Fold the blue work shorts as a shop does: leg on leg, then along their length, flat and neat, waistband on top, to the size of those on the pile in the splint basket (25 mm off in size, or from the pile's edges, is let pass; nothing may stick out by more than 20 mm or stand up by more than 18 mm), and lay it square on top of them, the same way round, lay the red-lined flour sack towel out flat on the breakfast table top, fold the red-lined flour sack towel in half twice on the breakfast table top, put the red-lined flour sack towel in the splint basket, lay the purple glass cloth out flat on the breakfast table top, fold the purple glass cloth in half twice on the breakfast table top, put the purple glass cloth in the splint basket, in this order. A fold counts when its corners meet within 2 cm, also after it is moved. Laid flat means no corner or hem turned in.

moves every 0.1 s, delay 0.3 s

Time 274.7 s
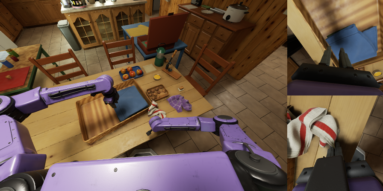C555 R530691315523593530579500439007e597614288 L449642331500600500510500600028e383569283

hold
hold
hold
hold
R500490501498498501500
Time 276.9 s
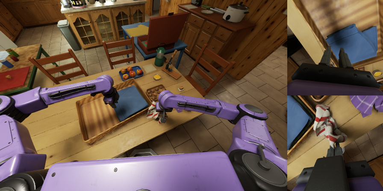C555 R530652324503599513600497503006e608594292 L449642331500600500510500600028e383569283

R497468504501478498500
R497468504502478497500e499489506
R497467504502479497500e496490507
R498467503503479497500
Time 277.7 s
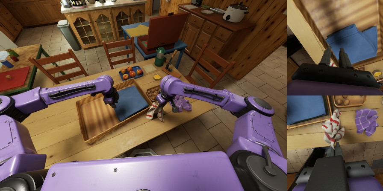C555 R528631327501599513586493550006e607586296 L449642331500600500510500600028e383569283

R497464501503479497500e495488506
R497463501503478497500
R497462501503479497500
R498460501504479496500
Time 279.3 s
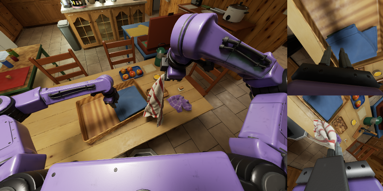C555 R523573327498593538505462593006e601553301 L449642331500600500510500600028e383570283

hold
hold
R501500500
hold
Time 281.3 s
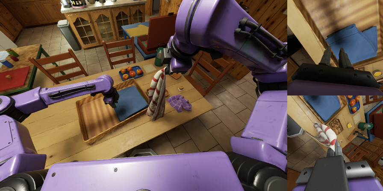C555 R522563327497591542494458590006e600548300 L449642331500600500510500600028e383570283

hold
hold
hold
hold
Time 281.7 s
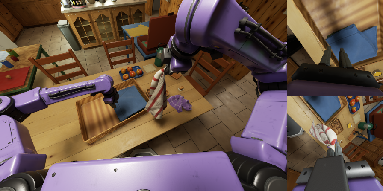C555 R522563327497591542494458590006e600548300 L449642331500600500510500600028e383570283

hold
hold
hold
hold
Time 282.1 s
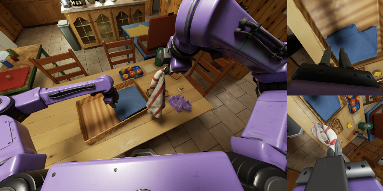C555 R522563327497591542494458590006e600548300 L449642331500600500510500600028e383570283

hold
hold
hold
hold
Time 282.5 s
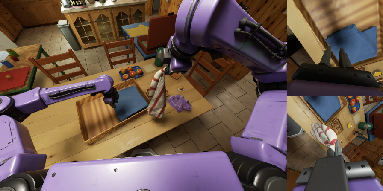C555 R522563327497591542494458590006e600548300 L449642331500600500510500600028e383570283

hold
hold
hold
hold
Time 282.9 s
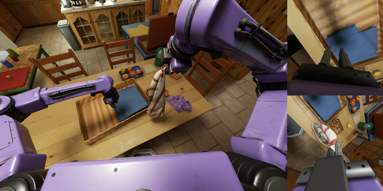C555 R522563327497591542494458590006e600548300 L449642331500600500510500600028e383570283

hold
hold
hold
hold
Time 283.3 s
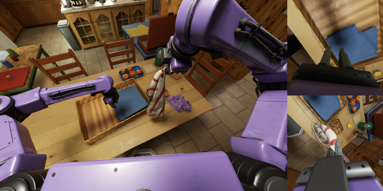C555 R522563327497591542494458590006e600548300 L449642331500600500510500600028e383570283

hold
hold
hold
hold
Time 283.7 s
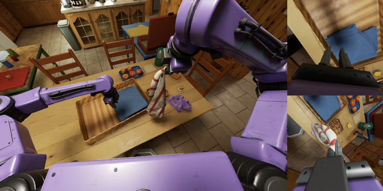C555 R522563327497591542494458590006e600548300 L449642331500600500510500600028e383570283

hold
hold
hold
hold
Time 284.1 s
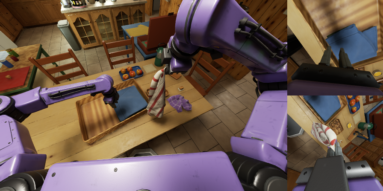C555 R522563327497591542494458590006e600548300 L449642331500600500510500600028e383570283

hold
hold
hold
hold
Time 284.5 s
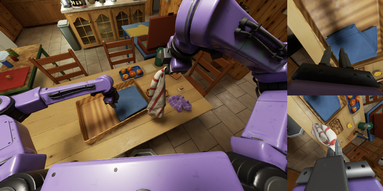C555 R522563327497591542494458590006e600548300 L449642331500600500510500600028e383570283

hold
hold
hold
hold
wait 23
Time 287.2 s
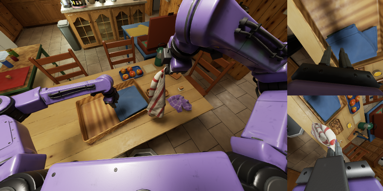C555 R522563327497591542494458590006e600548300 L449642331500600500510500600028e383570283

hold
hold
hold
hold
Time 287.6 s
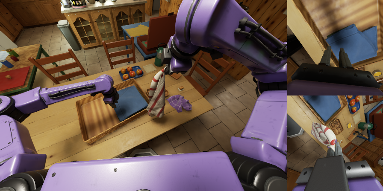C555 R522563327497591542494458590006e600548300 L449642331500600500510500600028e383570283

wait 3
B500500498
B499500492
B497500483
B495500472
B494500462
R502499498 L502499499 B493500453
B492500445
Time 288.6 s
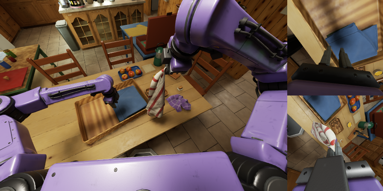C555 R522563327497591542494458590006e601548300 L449642331500600500510500600028e383570283

B491501438
R501500500 L501500500 B489501431
B488501426
R501500499500501500500 B487501421
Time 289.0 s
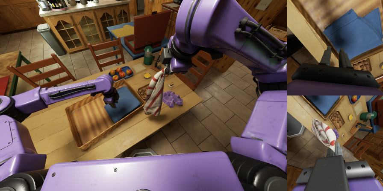C555 R522563327497591542494458590006e600548300 L449642331500600500510500600028e383570283

R501499498 B487501416
L500500500 B487501413
B487501411
B486501411
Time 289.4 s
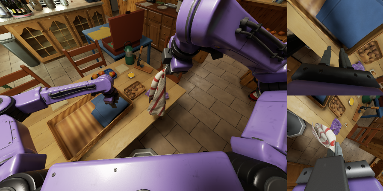C555 R523563327497591542494458590006e603548296 L450642331500600500510500600028e385569286

B486501410
B486501412
B487501414
B487501418
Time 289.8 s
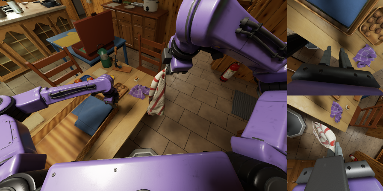C555 R523563327497591542494458591006e600548299 L450642332500600500510500600028e383569283

B488501423
B489501428
B490501435
R499500500 B491501442
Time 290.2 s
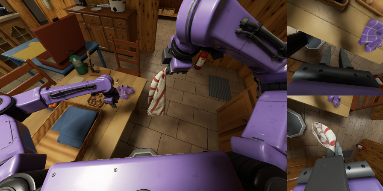C555 R523563327497591542494458590006e600548300 L450642332500600500510500600028e383570284

B492501450
B494501459
L499500500 B495501468
B497501478
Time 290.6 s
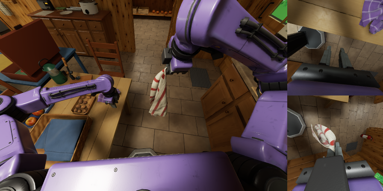C555 R523563327497591542494458590006e600548300 L450642332500600500510500600028e383570284

R498500501 L498500500 B498501487
B498501495
B494501499
L499500499 B487500501
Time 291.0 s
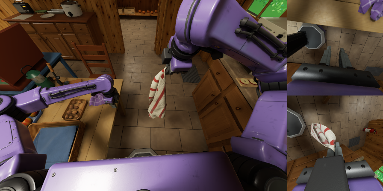C555 R523563327497591542494458590006e600548300 L450642332500600500510500600028e383570284

B478500501
R501498496501499500500 B470500502
R500498495 B463500502
B456500503
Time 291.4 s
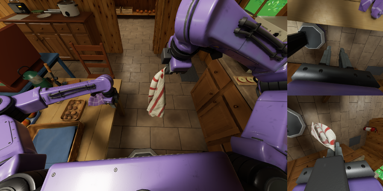C555 R522563327497591542494458591006e600548299 L449642331500600499510501600028e383569282

B449500503
B443500502
B438500502
B434500502
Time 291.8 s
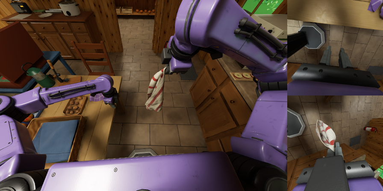C555 R522563327497591542493457590006e600548300 L449642331500600500510500600028e383569283

B429500501
B426500501
B423500501
B422500501
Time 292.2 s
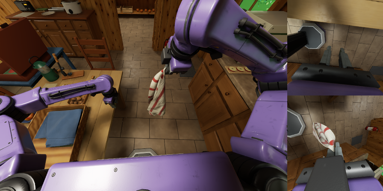C555 R522563327497591542493458590006e600548300 L449642331500600500510500600028e383569283

B421500501
B422500501
B423500501
B424500500
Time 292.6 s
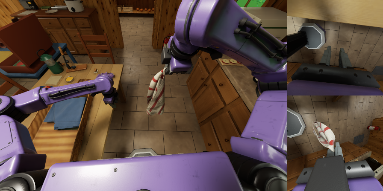C555 R522563327497591542493457590006e600548300 L449642331500600500510500600028e383569283

B426500500
B430500500
B434500501
B439500501
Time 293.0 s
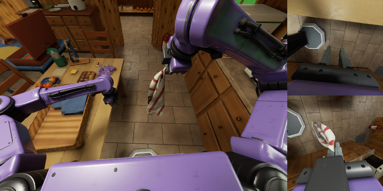C555 R522563327497590543493457590006e600548300 L449642331500600500510500600028e383569283

B445500500
B451500500
B457500500
B464500500
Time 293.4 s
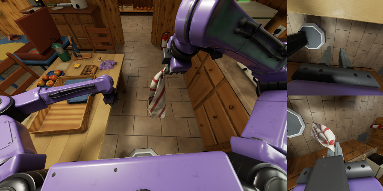C555 R522563327497590543493457590006e600548300 L449642332500600500510500600028e383570284

B472500500
B480500500
B488500500
hold
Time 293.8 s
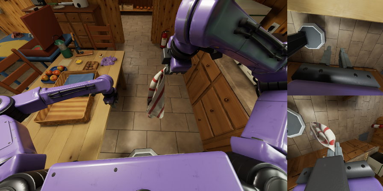C555 R522563327497590543493457590006e600548301 L449642332500600500510500600028e383570284

B500500503
B502500510
B504500519
B505500526
